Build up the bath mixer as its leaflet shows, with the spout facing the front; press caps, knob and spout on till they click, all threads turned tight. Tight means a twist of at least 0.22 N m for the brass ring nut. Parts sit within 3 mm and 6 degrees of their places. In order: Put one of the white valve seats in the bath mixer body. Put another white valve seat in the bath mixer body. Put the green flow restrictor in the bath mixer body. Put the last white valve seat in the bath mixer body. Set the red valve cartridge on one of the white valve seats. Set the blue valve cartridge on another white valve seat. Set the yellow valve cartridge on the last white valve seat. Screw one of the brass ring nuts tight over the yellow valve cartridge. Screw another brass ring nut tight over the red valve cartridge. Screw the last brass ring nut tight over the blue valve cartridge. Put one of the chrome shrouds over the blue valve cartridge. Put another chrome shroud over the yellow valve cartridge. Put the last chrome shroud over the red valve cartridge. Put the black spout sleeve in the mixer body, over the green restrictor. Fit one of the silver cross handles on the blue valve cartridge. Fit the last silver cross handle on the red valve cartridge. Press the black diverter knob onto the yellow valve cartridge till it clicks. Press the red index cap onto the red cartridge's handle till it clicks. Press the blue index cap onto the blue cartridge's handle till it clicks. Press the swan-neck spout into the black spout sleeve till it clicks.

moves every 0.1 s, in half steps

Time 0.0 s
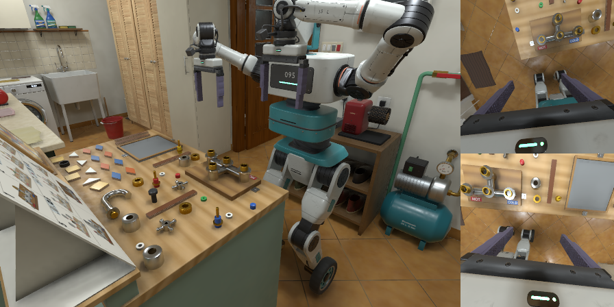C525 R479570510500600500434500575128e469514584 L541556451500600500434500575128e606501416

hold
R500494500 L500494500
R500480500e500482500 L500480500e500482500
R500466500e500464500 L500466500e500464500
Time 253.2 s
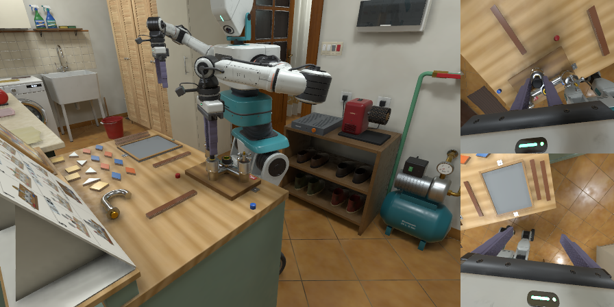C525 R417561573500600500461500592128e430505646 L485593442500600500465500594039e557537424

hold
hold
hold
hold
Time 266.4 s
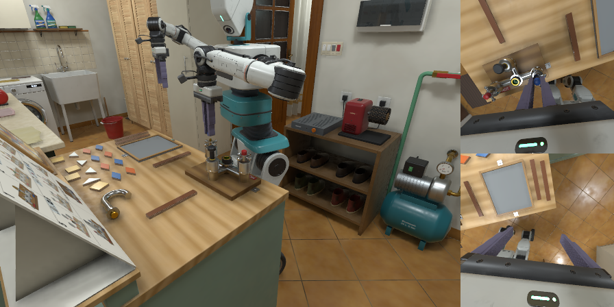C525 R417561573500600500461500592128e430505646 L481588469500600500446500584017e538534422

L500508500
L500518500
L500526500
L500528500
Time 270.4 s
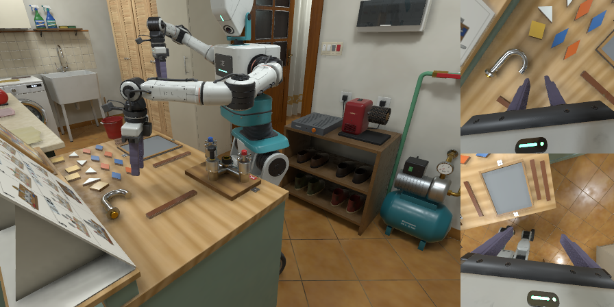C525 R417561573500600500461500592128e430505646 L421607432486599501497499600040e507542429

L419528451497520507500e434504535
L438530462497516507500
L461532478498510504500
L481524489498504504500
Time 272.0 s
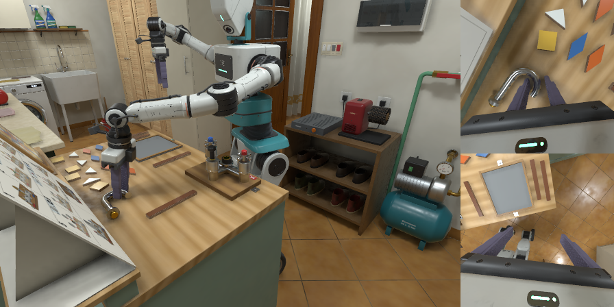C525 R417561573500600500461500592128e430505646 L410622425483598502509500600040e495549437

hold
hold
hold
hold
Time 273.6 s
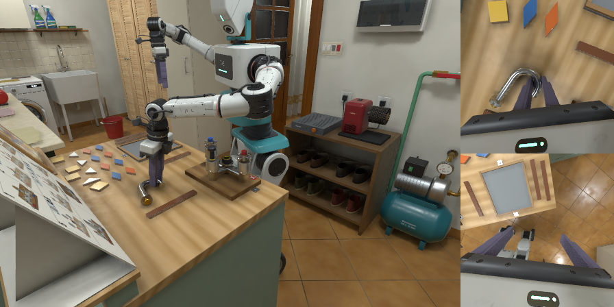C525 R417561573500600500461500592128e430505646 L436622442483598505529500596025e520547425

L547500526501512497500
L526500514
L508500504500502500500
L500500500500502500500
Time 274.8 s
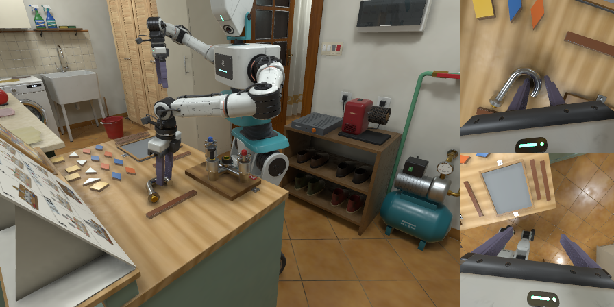C525 R417561573500600500461500592128e430505646 L441622444484598506533500594040e525547424

hold
hold
L499474498499500498500
L499450496497502495500
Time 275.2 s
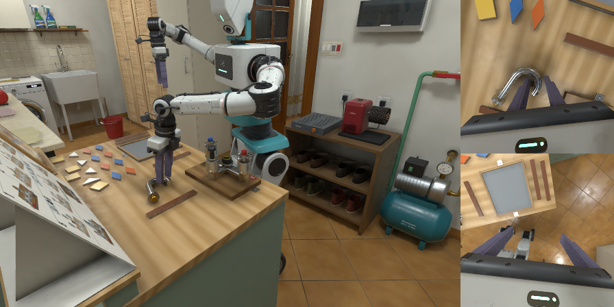C525 R417561573500600500461500592128e430505646 L441618444484599505533500594040e524547424

L501458490491510490500
L499482481483516482500
L499496477480520477500
L499496477479520476500
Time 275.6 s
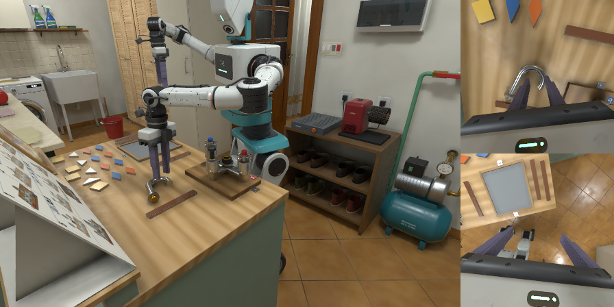C525 R417561573500600500461500592128e430505646 L441614440498600494546506589040e516544426

L500496476479518476500e443486519
L499494474480518477500e450486519
L498494475478520478500e451490521
L499496477477520477500e451494524
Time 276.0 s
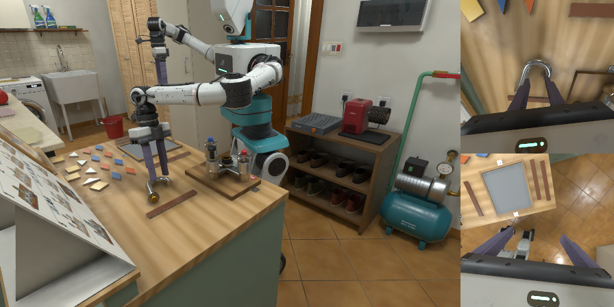C525 R417561573500600500461500592128e430505646 L440613435513597478559510580040e505541430

L498494475479520476500e452492525
L496492476480520477500
L496494476478520478500
L496494476478518478500
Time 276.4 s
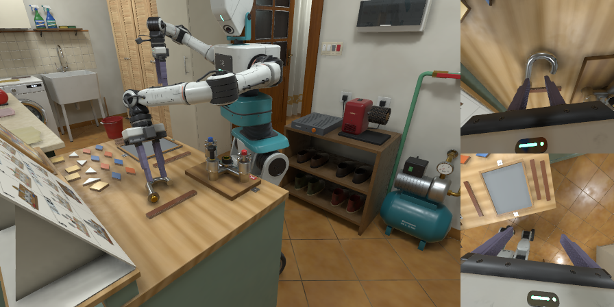C525 R417561573500600500461500592128e430505646 L440611429525588460572510568040e495540436

L496492476480518477500
L496492476480520477500
L495492475480520477500
L495490475478520478500
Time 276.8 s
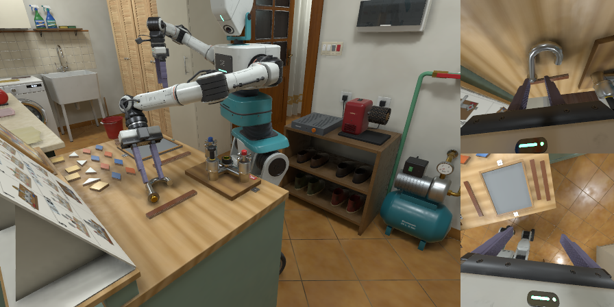C525 R417561573500600500461500592128e430505646 L439610424533576444583506556040e488540441

L494490477478520478500
L495492479481518479500
L496506483487514485500
L498516489491508490500
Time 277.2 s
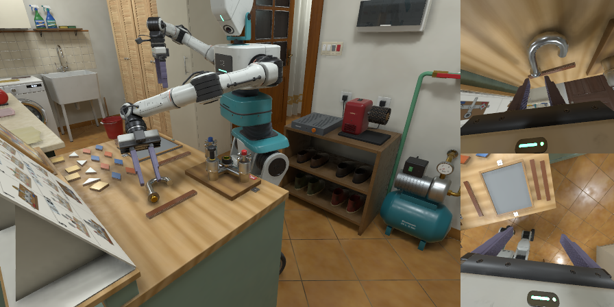C525 R417561573500600500461500592128e430505646 L438610420535564431589500545040e483541446

L498516494494504494500
L499510498
hold
hold
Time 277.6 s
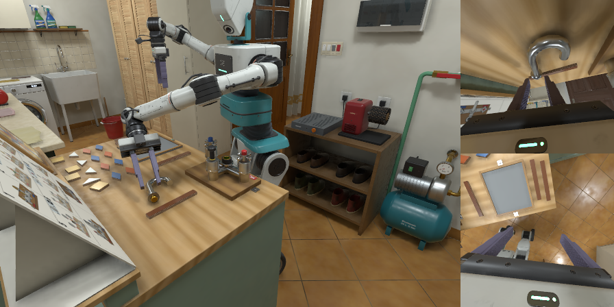C525 R417561573500600500461500592128e430505646 L438611419535562429590500544040e482543447

hold
L500518500
L499536498
L499542498
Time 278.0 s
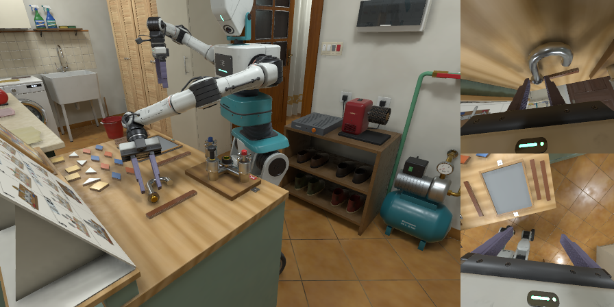C525 R417561573500600500461500592128e430505646 L437616419535562429590500544040e481546448

L500534500
L499520503
hold
L500500500
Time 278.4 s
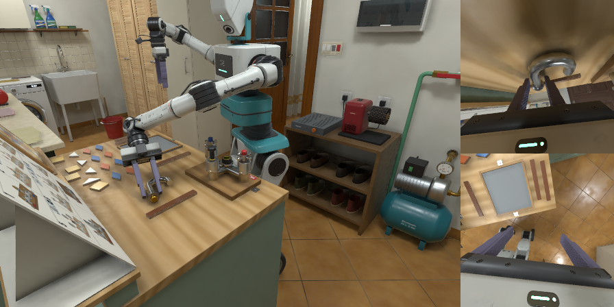C525 R417561573500600500461500592128e430505646 L437620419535562429590500544040e481548449

L499500498500500500472
hold
L500500500
hold
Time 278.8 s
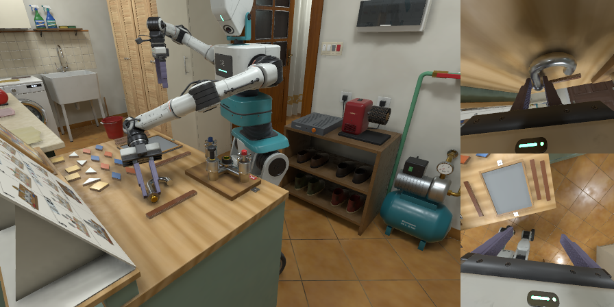C525 R417561573500600500461500592128e430505646 L437620419535562429590500544031e481549450

hold
hold
hold
hold
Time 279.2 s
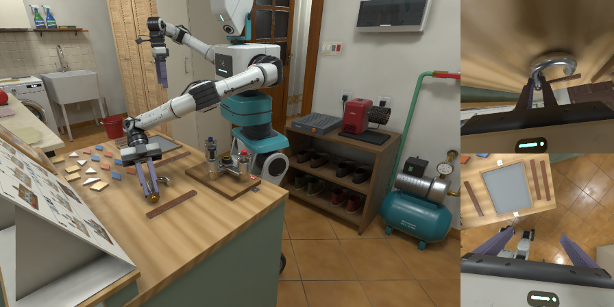C525 R417561573500600500461500592128e430505646 L437620419535562429590500544020e481548449

L500470500e501476494
L504442502501500502500
L516428509510498508500e529438464
Re500496500 L530430516519496514500e544420454
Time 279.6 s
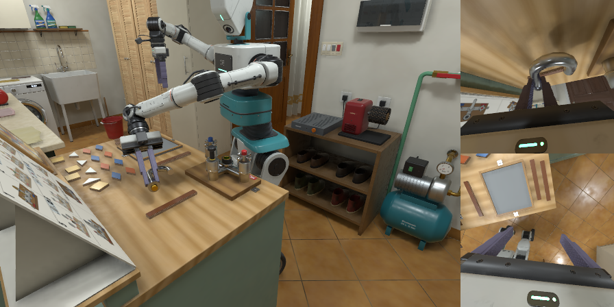C525 R417561573500600500461500592128e430505646 L440608420532566432590502544020e484540445

L542440523526494517500e562420449
L548456528529492519500e575446447
L549464530532492519500
L548464528532494519500
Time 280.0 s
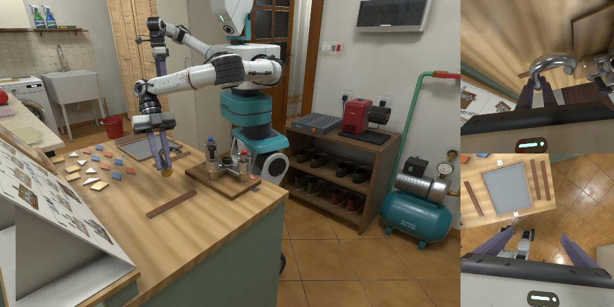C525 R417561573500600500461500592128e430505646 L450599426523583450587505549020e500528434

L548464528531494520500
L547462531531492520500
L547462531532492519500
L546460529532494519500
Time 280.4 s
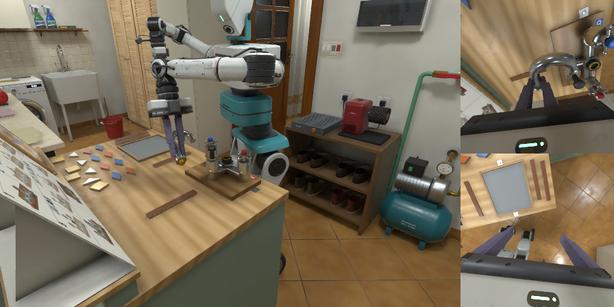C525 R417561573500600500461500592128e430505646 L459591432513594468584507553020e520526425

L546460529531494520500
L546460529531494520500
L546460529532494519500
L545458530532494519500
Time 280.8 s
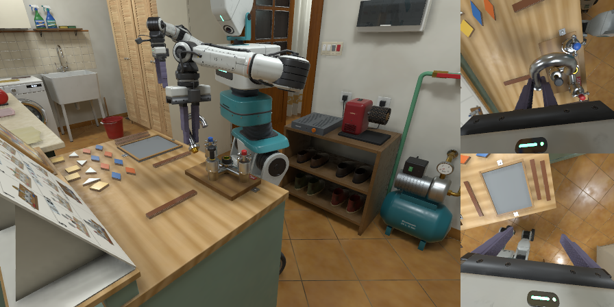C525 R417561573500600500461500592128e430505646 L470582439496600493580507559020e541528423

L546458532531494520500
L546456532531494520500
L546456529531494520500
L545454528531494520500
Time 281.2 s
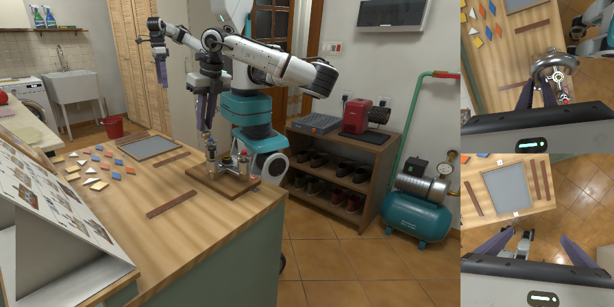C525 R417561573500600500461500592128e430505646 L479574444482598512577506564020e561534426

L545454528532494519500
L543454529532494519500
L546462529531494520500
L545476528531494520500
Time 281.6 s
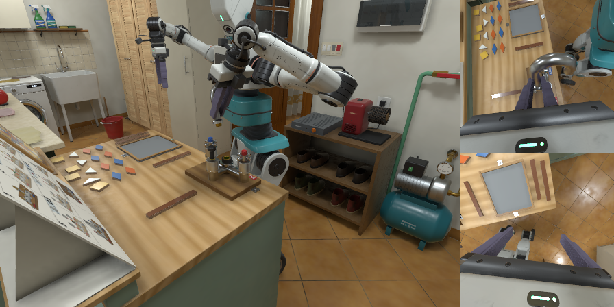C525 R417561573500600500461500592128e430505646 L490564451464587534573503569020e577541433

L537512523526496517500e567548549
L528548517519498511500
L514566510512498507500
L507572503
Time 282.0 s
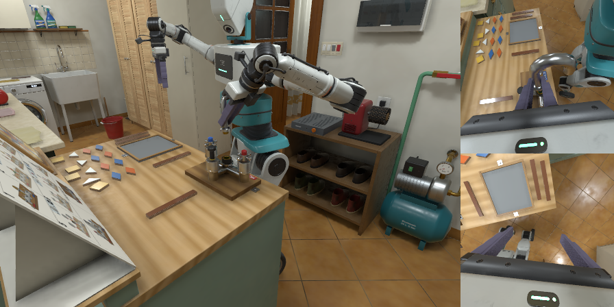C525 R417561573500600500461500592128e430505646 L495574455457579544571500570020e590550443

L502572499500500500500
L502570499e514510517
L502562499
L500552500
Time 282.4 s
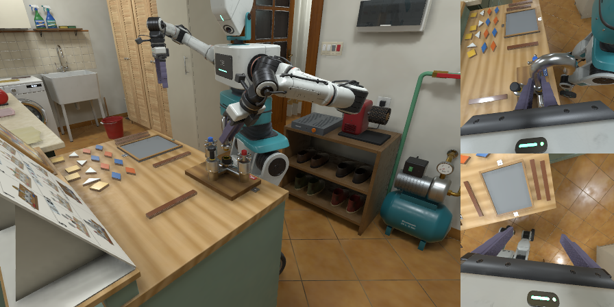C525 R417561573500600500461500592128e430505646 L495589454457579544571500570020e594552447

L500534500
L502514499
hold
L500500500
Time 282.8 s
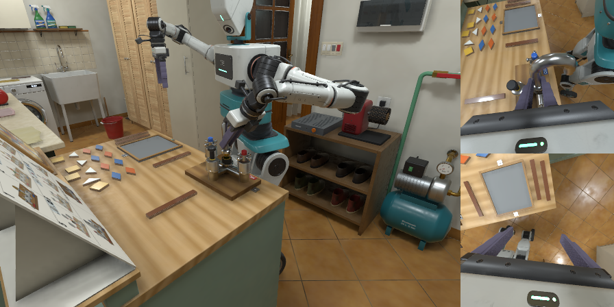C525 R417561573500600500461500592128e430505646 L495592454457579544571500570020e595551448

hold
hold
hold
L502506499
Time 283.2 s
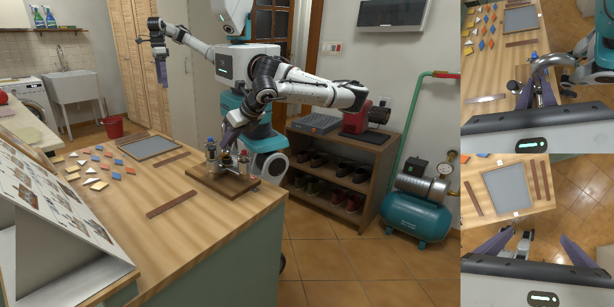C525 R417561573500600500461500592128e430505646 L495593454457579544571500570020e595551448

L502516499
L502516499
L500510500
L499504503
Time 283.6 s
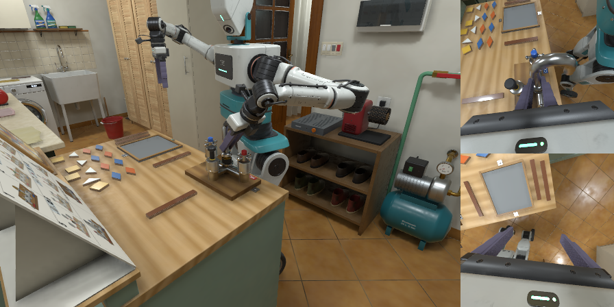C525 R417561573500600500461500592128e430505646 L495595454457579544571500570020e595551449

L498504504
L498506501505500504500
L502504496508500509500
L505508497507500507500
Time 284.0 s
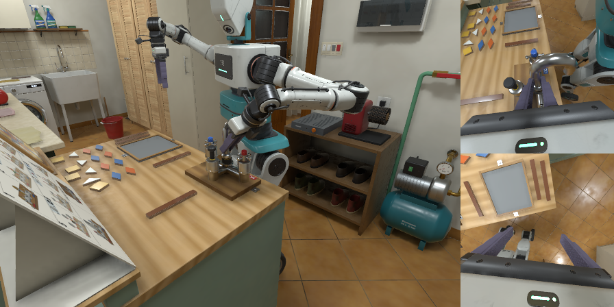C525 R417561573500600500461500592128e430505646 L496597454454576547571500570020e596552450

L502514499505500504500e502512506
L502516499
L502518499
hold
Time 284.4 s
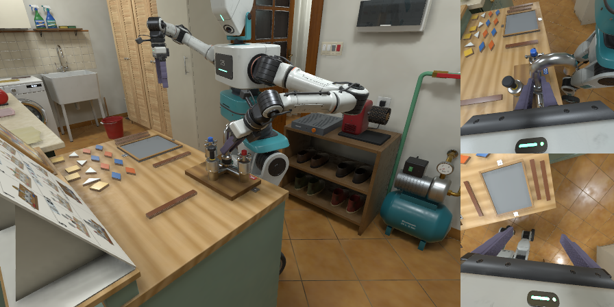C525 R417561573500600500461500592128e430505646 L496598454452573548571500570020e597553451

hold
hold
L502506499
L502498499
L502496499
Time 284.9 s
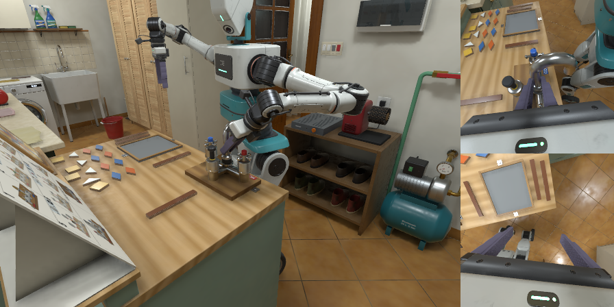C525 R417561573500600500461500592128e430505646 L496598454453574548571500570020e597554451

hold
hold
hold
L502496499499500498516
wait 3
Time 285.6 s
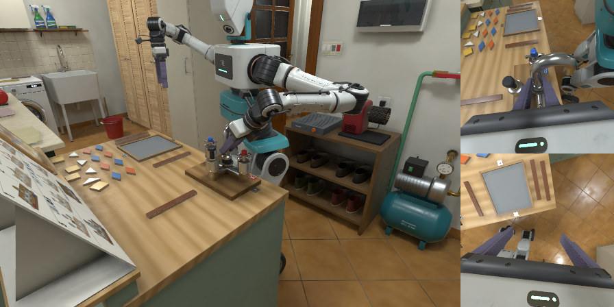C525 R417561573500600500461500592128e430505646 L496597454453574548571500570036e597553451

hold
L500502500
hold
hold
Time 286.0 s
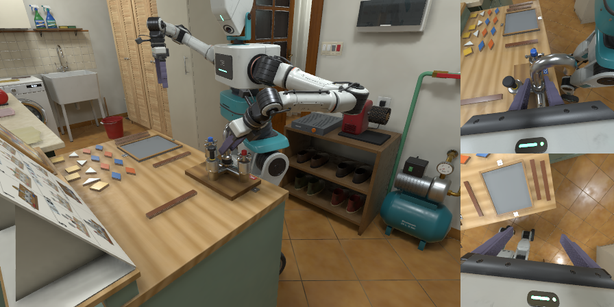C525 R417561573500600500461500592128e430505646 L496597454453574548571500570036e597553451

L511480488
L525460473
L534444460499500498500
L532436452496500498534
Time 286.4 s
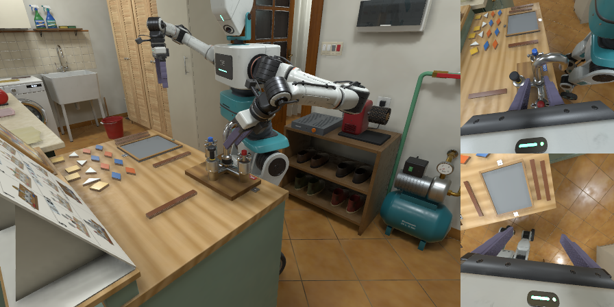C525 R417561573500600500461500592128e430505646 L500590449453575547571500570036e597553451

L508446447488500489500e471486464
L478466445482500481500
L455484448477500477500
L445498455476500475500
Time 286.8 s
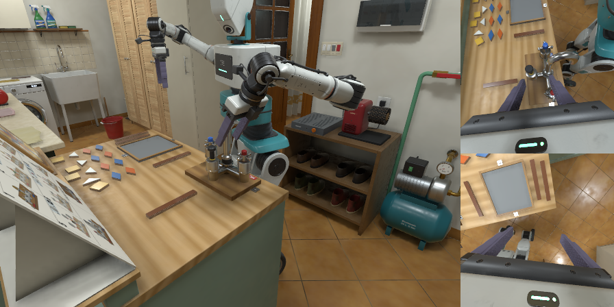C525 R417561573500600500461500592128e430505646 L496581436465587535571500570070e588547441

L442502460473500475500
L442504460474500476500
L443502459474500476500
L443502459474500476500
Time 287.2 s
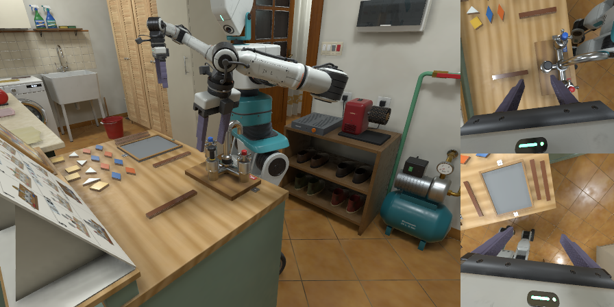C525 R417561573500600500461500592128e430505646 L483582427483597518571499570070e569537428

L443502459474500476500
L447500461475500478500
L457500469480500482500
L469500475484500487500
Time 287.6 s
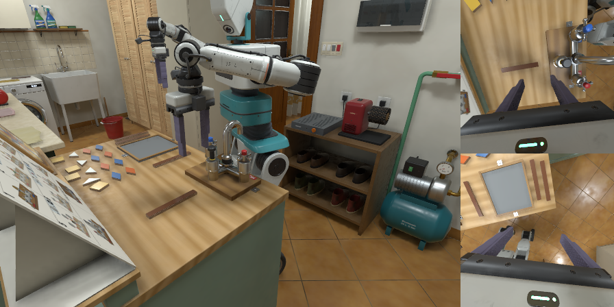C525 R417561573500600500461500592128e430505646 L473582419499600503571499570070e548531423

L484500487
L495500496
hold
hold
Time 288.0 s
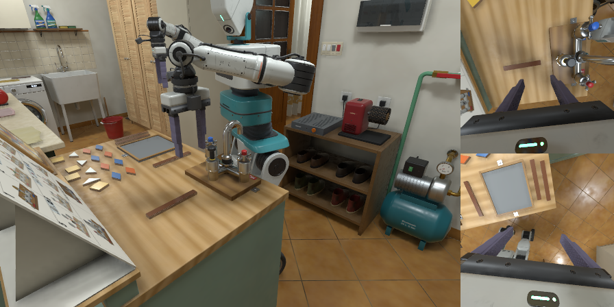C525 R417561573500600500461500592128e430505646 L472582418500600500571500570070e545531423

hold
hold
hold
hold
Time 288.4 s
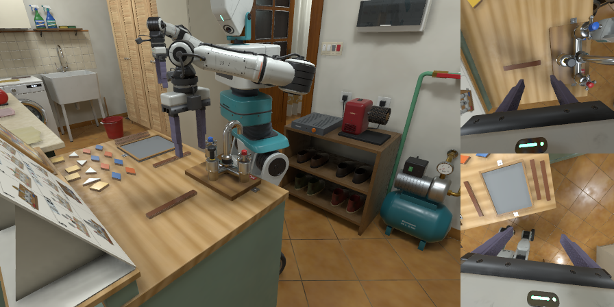C525 R417561573500600500461500592128e430505646 L472582418500600500571500570070e545531423

hold
hold
hold
hold
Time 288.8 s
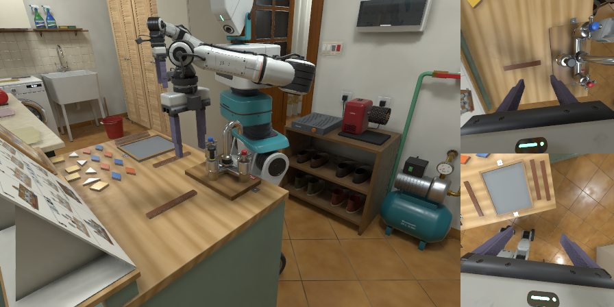C525 R417561573500600500461500592128e430505646 L471582418500600500571500570070e545531423

done
